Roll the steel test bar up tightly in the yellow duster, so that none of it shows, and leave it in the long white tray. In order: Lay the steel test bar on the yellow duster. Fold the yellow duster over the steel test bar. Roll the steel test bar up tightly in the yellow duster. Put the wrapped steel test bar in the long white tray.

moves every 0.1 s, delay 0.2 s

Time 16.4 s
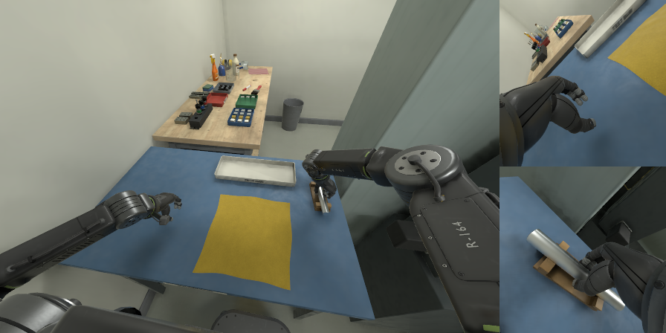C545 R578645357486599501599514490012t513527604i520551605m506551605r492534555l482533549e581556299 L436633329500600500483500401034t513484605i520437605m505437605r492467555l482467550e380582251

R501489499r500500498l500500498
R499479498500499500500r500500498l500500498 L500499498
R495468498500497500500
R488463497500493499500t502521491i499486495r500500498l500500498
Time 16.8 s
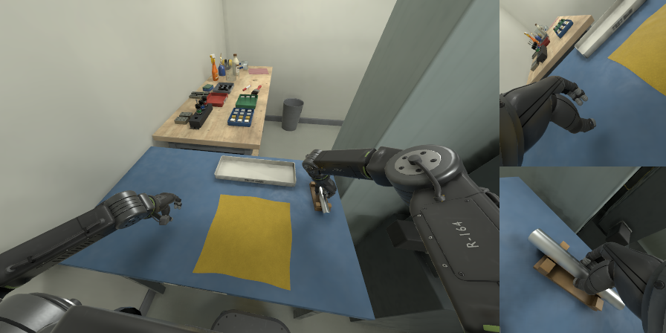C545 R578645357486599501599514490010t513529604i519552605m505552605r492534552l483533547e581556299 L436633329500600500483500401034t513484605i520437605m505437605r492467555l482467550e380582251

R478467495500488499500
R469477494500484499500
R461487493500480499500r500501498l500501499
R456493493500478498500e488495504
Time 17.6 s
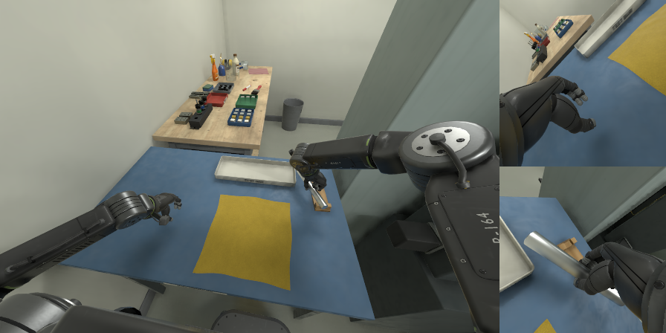C545 R562633355489599497597511520009t512530603i521552605m505552605r492534548l482534544e579545299 L436633329500600500483500401034t513484605i520437605m505437605r492467555l482467550e380582250

R453498492501476499500
R454498492501476499500e486505504
R454497492501476499500t504520492m499488494r500501499l500501499
R454497492501476499500
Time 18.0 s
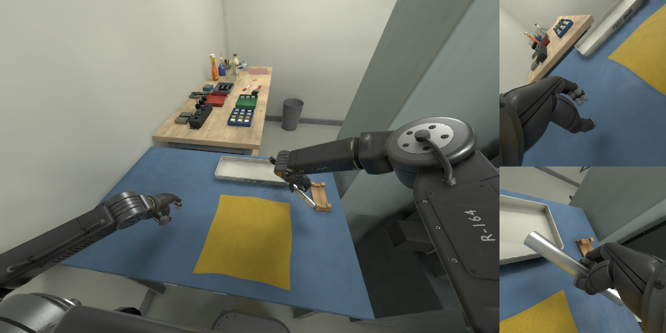C545 R546633353493600496588508546009t512530603i521552605m505552605r492534548l482534544e573544301 L436633329500600500483500401034t513484605i520437605m505437605r492467555l482467550e380582251

R454497492502476499500
R454497491502476499500
R454497491502475499500
R454497492502476499500e484511503
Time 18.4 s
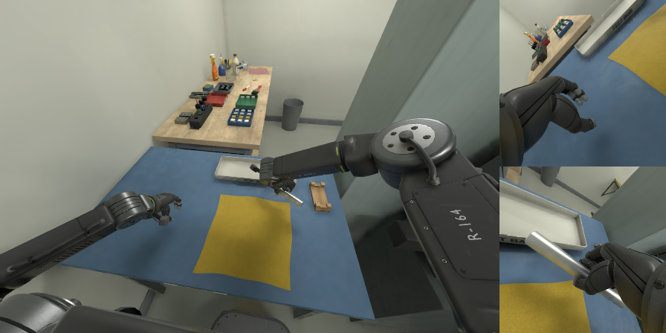C545 R531633351495600495573507568009t513529604i521552605m504551605r492535547l482535543e568545302 L436633329500600500483500401034t513484605i520437605m505437605r492467555l482467550e380582251

R455498492502476499500e486515503
R456500492502477500500e491519502
R458501492502477500500e492523502
R459502492502478500500e494530501 Le500500501
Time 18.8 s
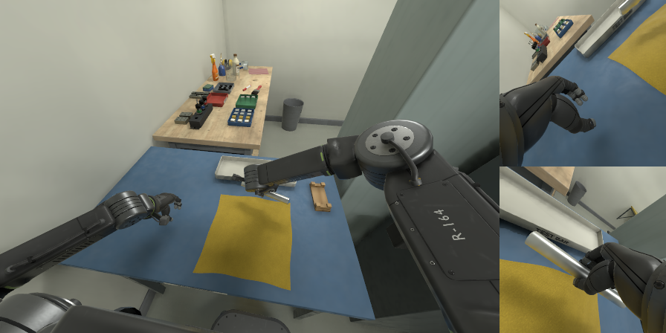C545 R516633349499600496552504586009t513529604i521552605m504551605r492535547l482535543e562547303 L437633329500600500483500401034t513484605i520437605m505437605r492467555l482467550e381582251

R461504492502479500500e495533500
R463506493502481500500e493534499
R466508493502482501500e492533498
R470508494502484501500e490527498
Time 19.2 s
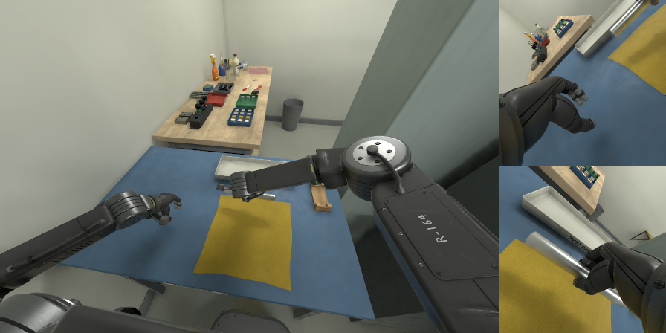C545 R502635347500600497528502596009t513529604i521552605m504551605r492535547l482535543e560555303 L437633329500600500483500401034t513484605i520437605m505437605r492467555l482467550e381582251

R478506495502488501500i497485495r499501500e492521498
R487503496502492501500e494514499
R494500497
hold
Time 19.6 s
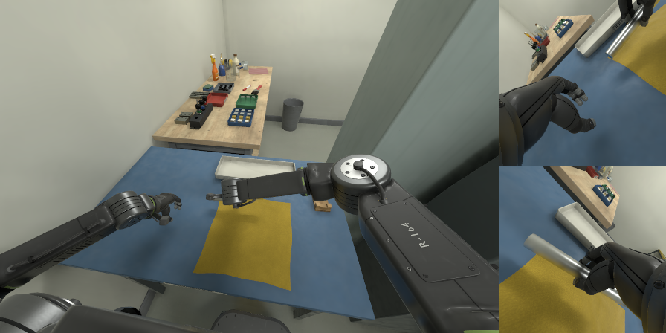C545 R492638346500600499511501599009t513529604i521552605m504550605r492535547l482535543e557565303 L437633329500600500483500401034t513484605i520437605m505437605r492467555l482467550e381582251

hold
R501498499500500500500
hold
hold
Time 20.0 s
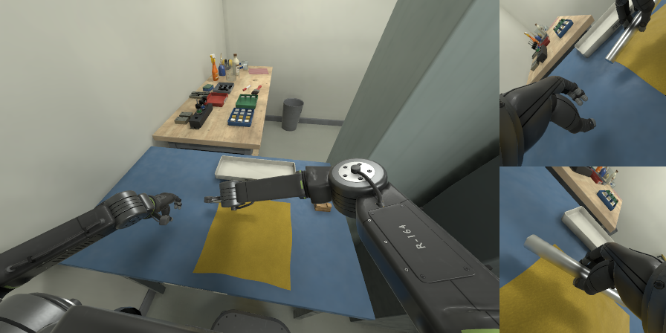C545 R490639346500600500506500600009t513529604i520552605m504550605r491536547l482535543e557566302 L437633329500600500483500401034t513484605i520437605m505437605r492467555l482467550e381582251

B499500499
B491499495
R501496498 B477498488
Rt502520492i497485493 B462498480
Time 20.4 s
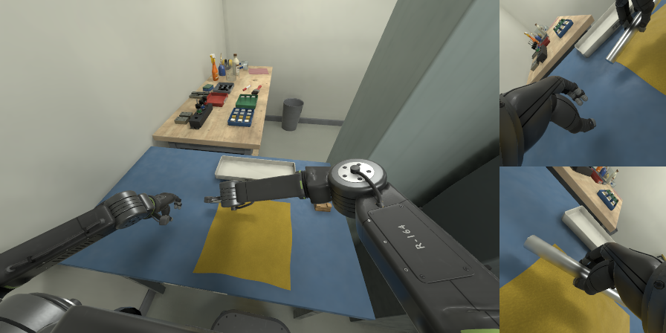C545 R490639346500600500506500600009t513529604i520552606m504550605r491536547l482535543e557566302 L437633329500600500483500401034t513484605i520437605m505437605r492467555l482467550e381582251

B451498474
B444497471
B444497471
B451497474
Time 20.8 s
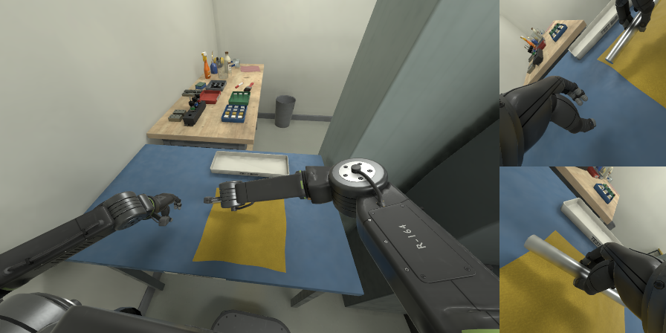C545 R490639344500600500506500600008t513529604i519551605m504550604r491536547l482535543e557566301 L437633328500600500483500401034t513484605i520437605m505437605r492467555l482467550e380582249

B463498480
B478498488
hold
hold
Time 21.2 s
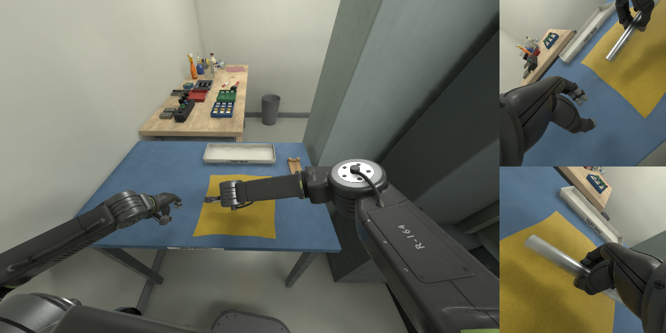C544 R490639347500600500506500600008t512529604i519551605m504549604r491536547l482535543e557567305 L437633330500600500483500401034t513484605i520437605m505437605r492467555l482467550e381582253

hold
hold
hold
hold
